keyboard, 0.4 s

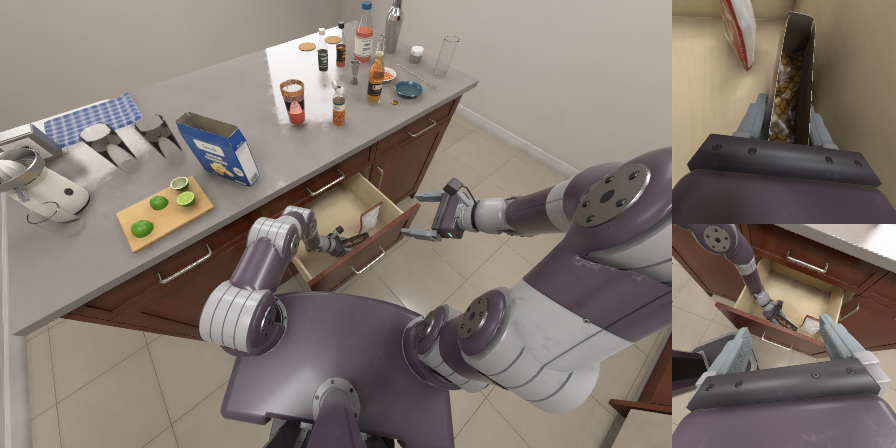R 204 496 328, -58 67 46, 41 -25 88, 94. L 60 976 470, 69 67 27, 37 -1 -93, 47. Camera 1518, 0 86 52, 100 0 0

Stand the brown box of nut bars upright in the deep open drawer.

L> a1 z23
